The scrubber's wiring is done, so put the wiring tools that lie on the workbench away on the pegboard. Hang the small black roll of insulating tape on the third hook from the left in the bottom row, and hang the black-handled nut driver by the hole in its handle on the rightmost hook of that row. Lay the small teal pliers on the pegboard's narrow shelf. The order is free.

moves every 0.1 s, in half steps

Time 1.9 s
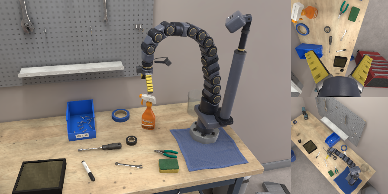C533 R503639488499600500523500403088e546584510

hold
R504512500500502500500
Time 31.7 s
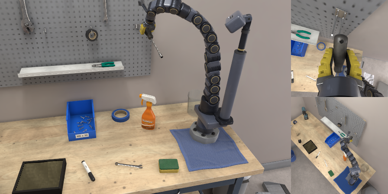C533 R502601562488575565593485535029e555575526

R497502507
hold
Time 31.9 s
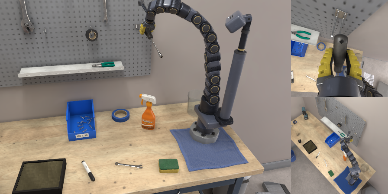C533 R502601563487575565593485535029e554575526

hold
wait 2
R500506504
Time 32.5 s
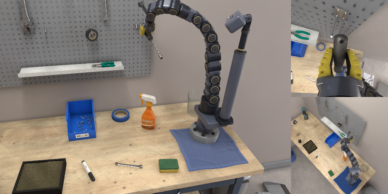C533 R502603564488575565592485535029e555576527

R499516508
R497514507
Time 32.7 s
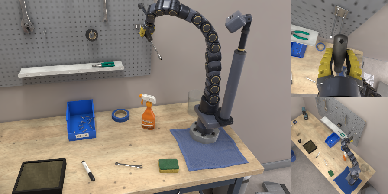C533 R502605565488575565593485535029e555576528

R497516507
R498514506502500501500
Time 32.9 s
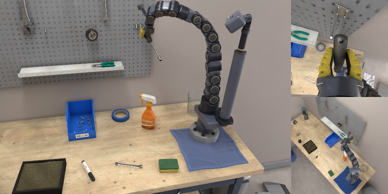C533 R502607566487574566593485535029e555576528

R500510504504500500500
R501506503506500500500
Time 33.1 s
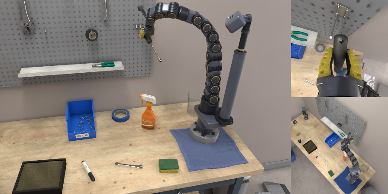C533 R502608566487573567593484534029e555577528

R499504502507500503500
R497504503509500504500
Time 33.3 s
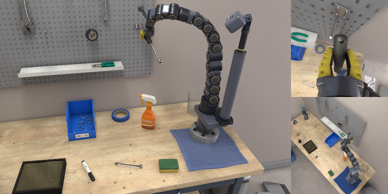C533 R502608567486570570593485534029e556577527

R499504504510500502500
R501504503510500502500
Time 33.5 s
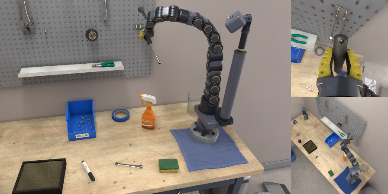C533 R501609567486567573593484533029e556577526

R500504500508500501500
R500504500506500500500
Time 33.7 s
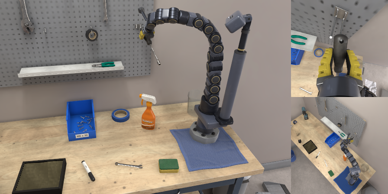C533 R501609567486565575593483533029e556578525

R499502502506500502500
hold
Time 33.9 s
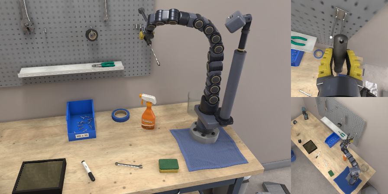C533 R501610567485563576593483532029e557578524

hold
hold
R501500498500500500525
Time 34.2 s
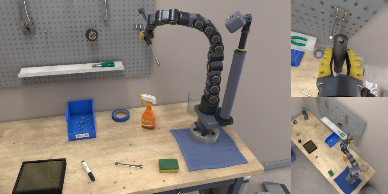C533 R501610567485563576593483532029e557578524

hold
R500500500
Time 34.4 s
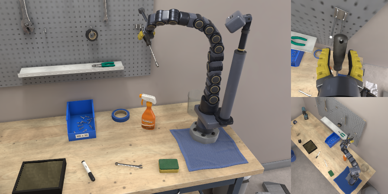C533 R501609567485563576593483532051e557578524

hold
R501492492
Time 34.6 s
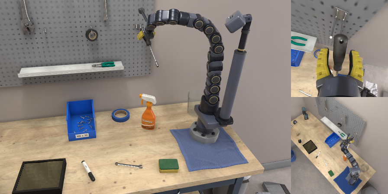C533 R501609567485563576593483532051e557578524

R506478474
R508466458
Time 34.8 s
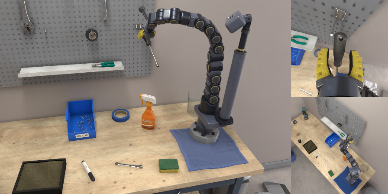C533 R502606563485563576593483532051e557578522

R509458450
R510450442
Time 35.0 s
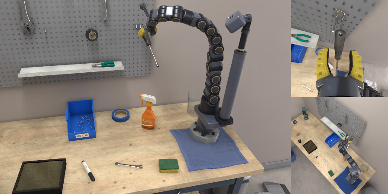C533 R503601557485563576593484532051e558577519

R511446438501500498500
R508454445
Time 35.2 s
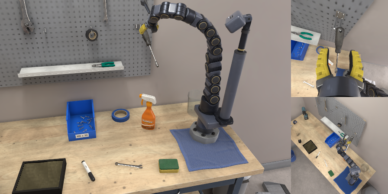C533 R505596550485563576593483533051e558577515

R507468466
R508478480500502500500e495508474
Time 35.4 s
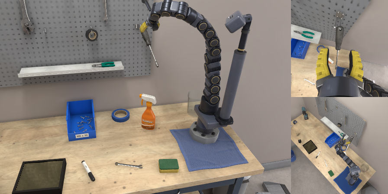C533 R506592547485564576593483533051e558576513

R501488486e492514476
Re494510489
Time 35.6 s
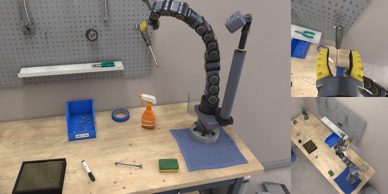C533 R506592545485563576593483532051e557578510

hold
hold
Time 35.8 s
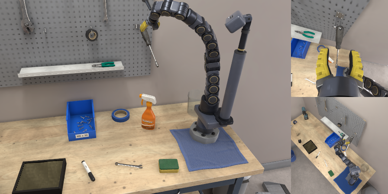C533 R506592546485563576593483532051e556578509

hold
hold
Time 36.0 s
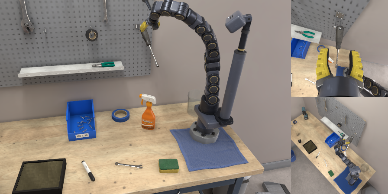C533 R506592546485563576593483532051e556578509

hold
hold
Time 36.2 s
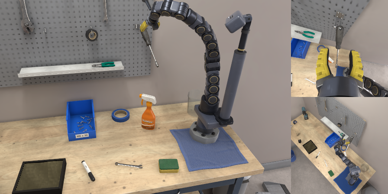C533 R506592546485563576593483532051e556578509

hold
hold
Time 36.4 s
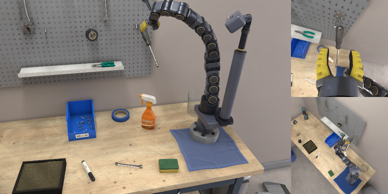C533 R506592546485563576593483532051e556578509

done
